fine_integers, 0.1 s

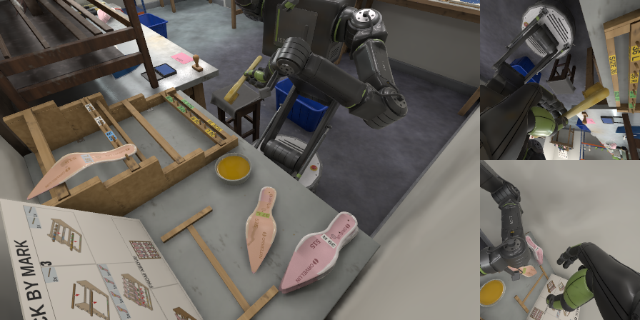R 486 155 1253, 43 1 -90, -2 100 0, 59, tips 13 10 125, 21 84 126, 4 85 126, -10 40 66, -21 39 60. L 383 18 1005, -7 -98 -16, 48 -17 86, 3, tips 16 -42 124, 21 -60 127, 4 -60 126, -13 -59 123, -28 -65 110. Base. Camera 935 456 1387, -50 -44 -75, -65 76 -1
48576,15518,125290,-311,26923,27,5912,1296,1013,12470,2123,8386,12570,386,8465,12574,-972,4020,6640,-2135,3901,6011,38333,1771,100535,17067,3843,-4250,306,1554,-4167,12446,2138,-5969,12724,398,-5978,12602,-1290,-5875,12288,-2801,-6477,10961,0,0,0

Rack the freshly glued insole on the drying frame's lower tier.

48544,15536,125311,-314,26911,23,5886,1293,1044,12469,2081,8434,12602,445,8534,12590,-976,4022,6558,-2115,3902,6021,38310,1784,100546,17061,3833,-4242,0,1499,-5451,11955,2077,-5101,12473,408,-5721,12513,-1265,-5774,12225,-2795,-6463,10958,2770,842,1191
